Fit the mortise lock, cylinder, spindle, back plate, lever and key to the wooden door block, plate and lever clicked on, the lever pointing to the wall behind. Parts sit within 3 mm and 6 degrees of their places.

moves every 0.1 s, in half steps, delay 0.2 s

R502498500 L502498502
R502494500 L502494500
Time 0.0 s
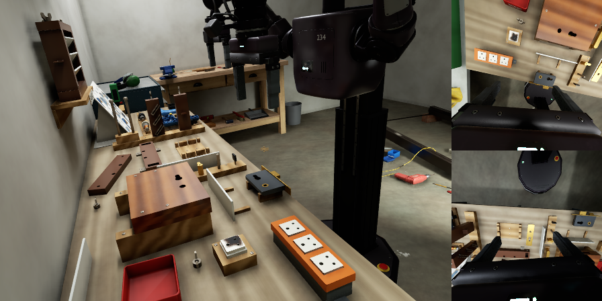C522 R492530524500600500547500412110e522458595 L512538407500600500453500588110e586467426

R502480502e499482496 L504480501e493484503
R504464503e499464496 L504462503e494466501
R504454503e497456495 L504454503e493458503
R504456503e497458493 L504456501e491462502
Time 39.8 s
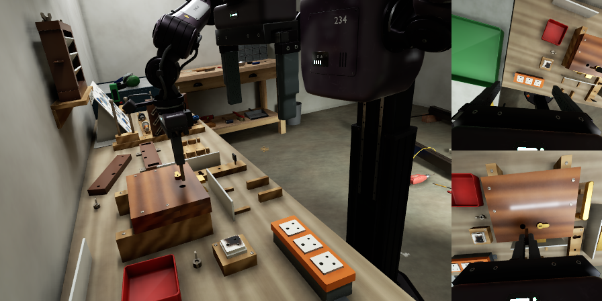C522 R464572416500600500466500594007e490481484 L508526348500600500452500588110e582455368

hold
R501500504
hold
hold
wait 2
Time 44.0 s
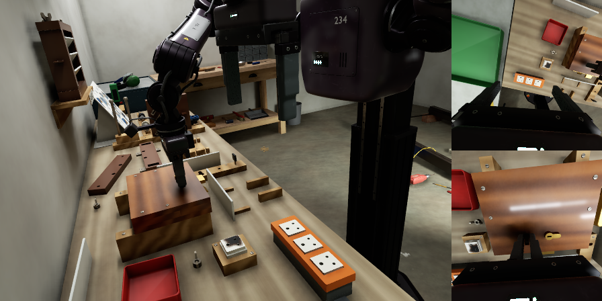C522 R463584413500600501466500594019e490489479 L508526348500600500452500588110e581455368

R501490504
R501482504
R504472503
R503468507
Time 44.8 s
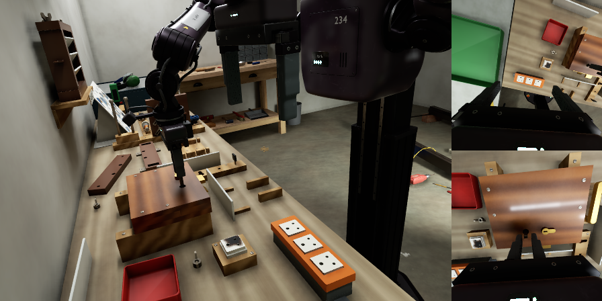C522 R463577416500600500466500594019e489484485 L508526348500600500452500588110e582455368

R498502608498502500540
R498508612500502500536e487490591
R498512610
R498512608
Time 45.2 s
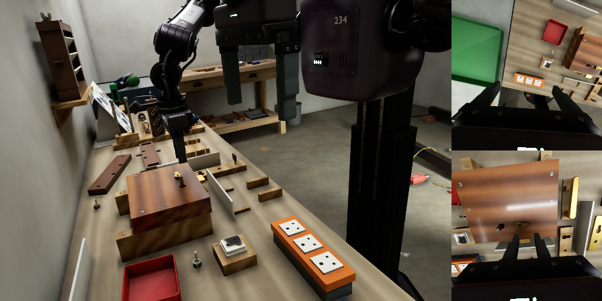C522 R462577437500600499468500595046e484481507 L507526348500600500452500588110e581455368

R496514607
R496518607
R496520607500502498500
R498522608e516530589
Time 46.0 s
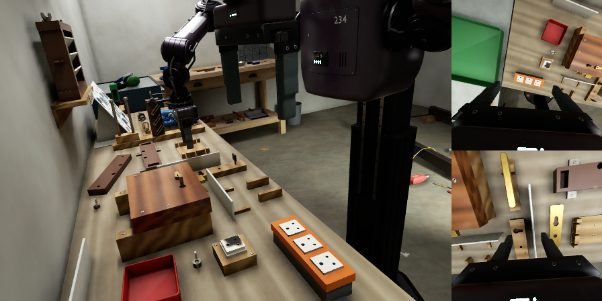C522 R460585484500600500469500595060e491489549 L507526348500600500452500588110e581455368

R499536575e525540548
R500538549e513532525
R501546523e498528502
R501554504e488526489
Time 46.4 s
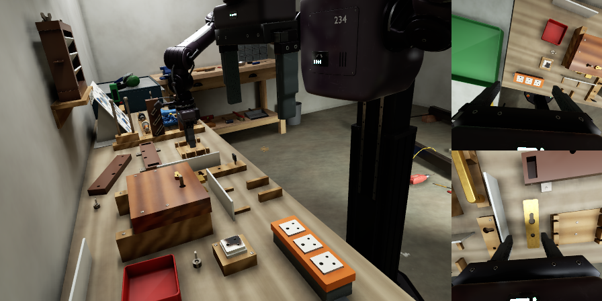C522 R459593502500600499470501595060e497497561 L507526348500600500452500588110e581455368

R500546498e488524489
R502532498e493522494
R504516501
hold
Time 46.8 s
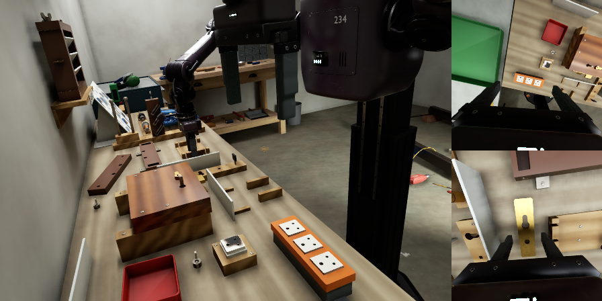C522 R459604504501600500470500595060e496503560 L507526348500600500452500588110e581455368

hold
hold
hold
hold
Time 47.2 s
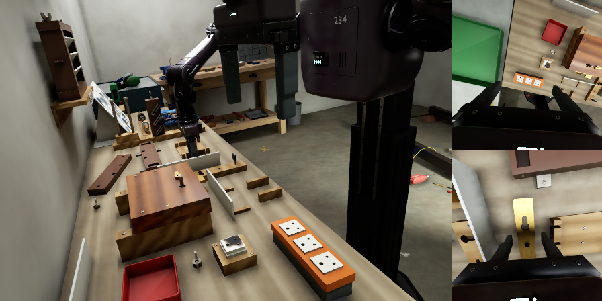C522 R459605504500600500470500595060e496503560 L507526348500600500452500588110e581455368

R502498498
R503496496
hold
R502498498
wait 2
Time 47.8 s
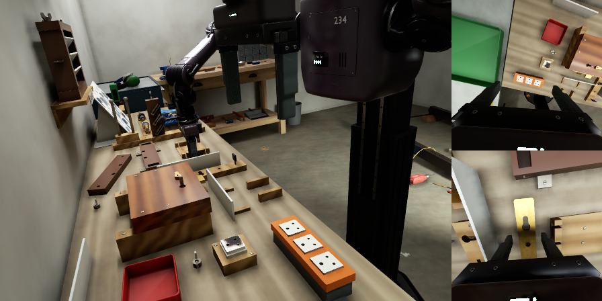C522 R459605504500600500470500595060e495503560 L507526348500600500452500588110e581455368

R502512500
R502524500
R502528500
R502526500e491518492
R502516500
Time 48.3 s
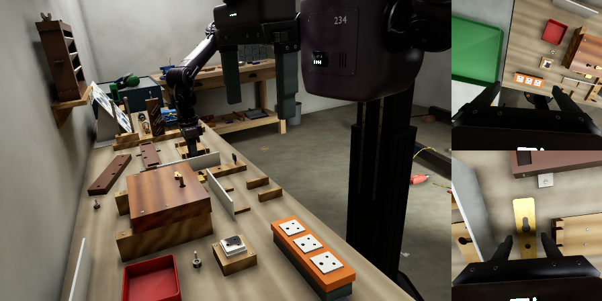C522 R459609504500600500470500595060e494504558 L507526348500600500452500588110e581455368

hold
hold
R504496499500500500460
R504498499500500500460
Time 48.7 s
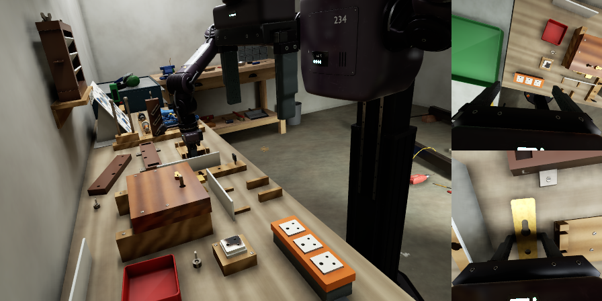C522 R459612504500600500470500595060e494506558 L507526348500600500452500588110e581455368

R502498498500500502460
R502498500500500500460
R502498500500500500460
R502498500500500500490
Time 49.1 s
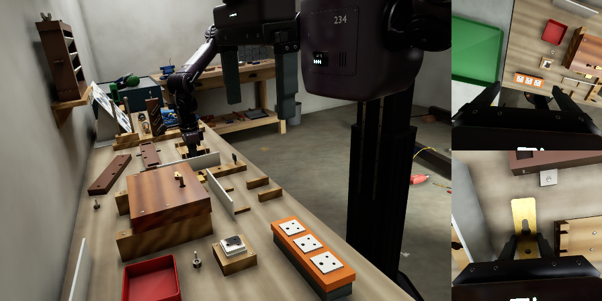C522 R459612504500600500470500595042e494506559 L507526348500600500452500588110e581455368

R502498500500500500490
R502498500500500500490
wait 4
R504488499
R504478499
R502462498
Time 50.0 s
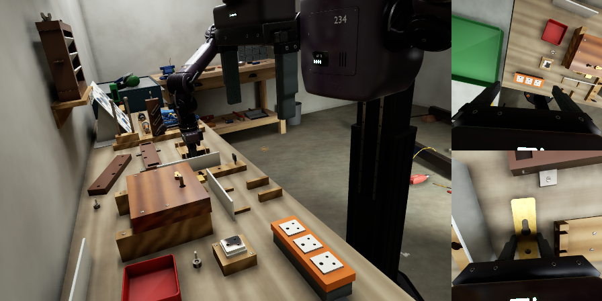C522 R459612504500600500470500595042e495506559 L507526348500600500452500588110e581455368

R502446500
R502434498
R503430496502502500500
R501440486502514500500
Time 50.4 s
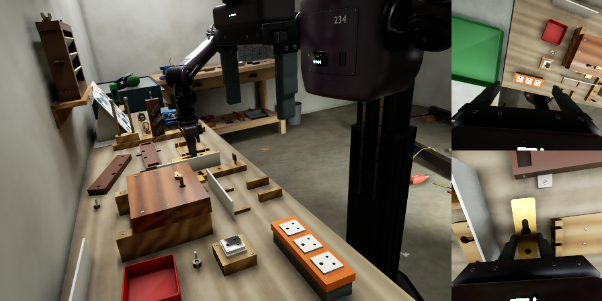C522 R459602504500600499470501595042e497504562 L507526348500600500452500588110e581455368

R502458472500528500500
R503468454500534500500
R504472440500536500500e467474450
R504474429500536500500e463468439
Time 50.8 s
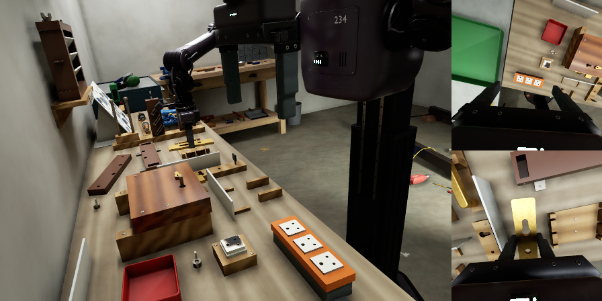C522 R459591500500600500484500599042e495502559 L507526348500600500452500588110e581455368

R503472425500536500500e466468438
R505474425500536500500e469466432
R505476424500536500500e471472431
R504478419500536500500e474472425
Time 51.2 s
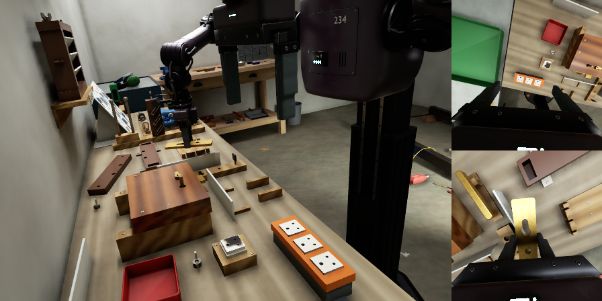C522 R459586484500600500511500599042e488494546 L507526348500600500452500588110e581455368

R504480419500536500500e477476422
R504480419500536502500e481486423
R504482419498536502500e486486420
R504482419498536500500e492478419
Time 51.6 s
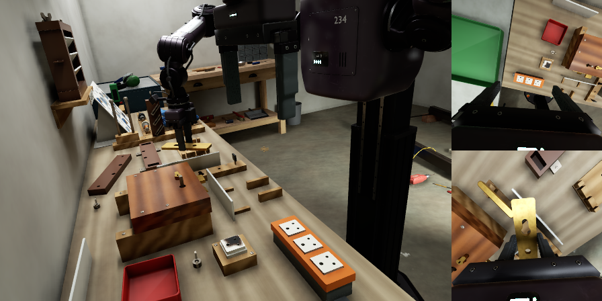C522 R460581466500600500538499592042e484489531 L507526348500600500452500588110e581455368

R504482419500536500500
R504484421500536500500
R503486423500536500500e503492415
R503488425500536502500e509488416
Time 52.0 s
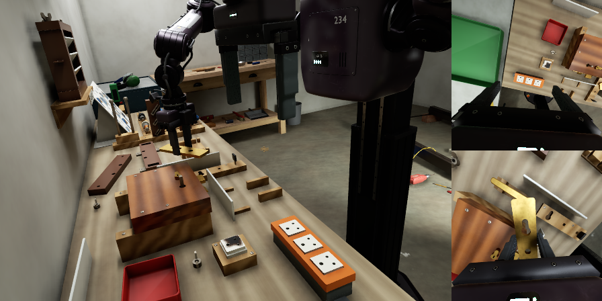C522 R460578448500600500562500578042e482487514 L507526348500600500452500588110e581455368

R503488425500536502500e510500420
R506492432498536500500e514502423
R503496437498534500500e517502428
R502498449500532502500e514510440
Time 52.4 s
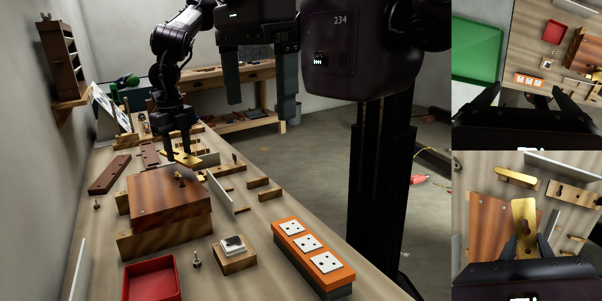C522 R461576431500600500581500558042e485485497 L508526348500600500452500588110e581455368

R503504464500530502500e510516451
R502504480498522500500
R501504494498512500500
hold
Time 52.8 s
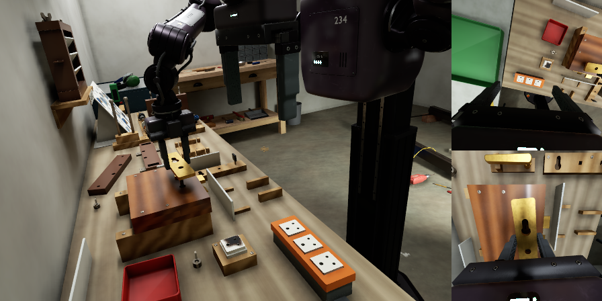C522 R461577420500600500593500537042e487487488 L508526348500600500452500588110e582455368

R501498504500502500500
R502498502
hold
hold
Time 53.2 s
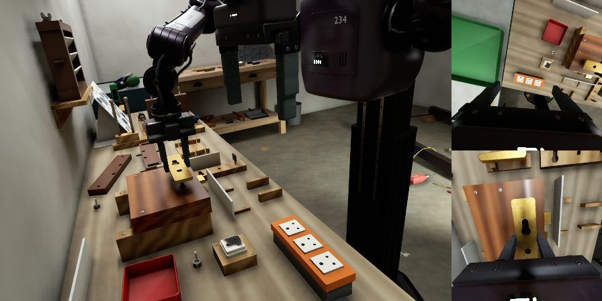C522 R461577420500600500594500534042e487487488 L508526348500600500452500588110e582455368

R501500504
R501504506
R501506506
R501508504
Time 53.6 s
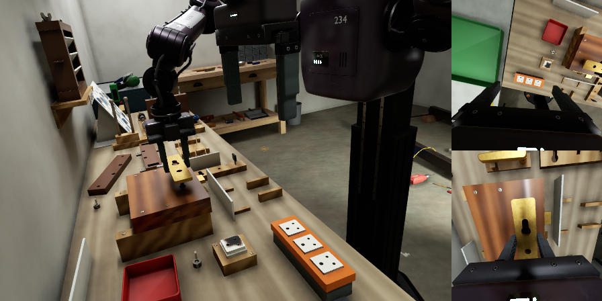C522 R461578420500600500594500534042e487488488 L508526348500600500452500588110e582455368

R502508502
R502508502
R504506503
R504506503
